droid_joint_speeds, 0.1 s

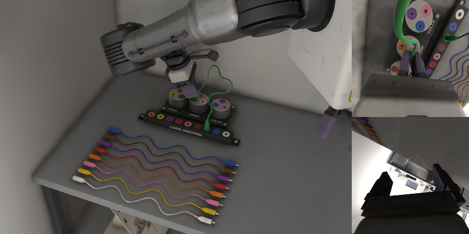R joints -31 5 -15 124 41 -103 32, 126 -67 983, -36 61 -71, -31 -79 -52, 94. L joints 47 32 -81 68 86 -61 -91, 492 190 918, -18 -33 -93, -87 49 0, 11. Torso joints 681. Base. Camera -582 568 1827, 71 -22 -66, -29 -96 0

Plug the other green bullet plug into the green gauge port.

[0.00, 0.00, 0.00, 0.00, 0.00, 0.00, 0.00, 0.00, -0.04, -0.02, 0.00, -0.05, -0.01, 0.03, -0.04, 1.00, 0.000, 0.000, 0.000, 0.00]
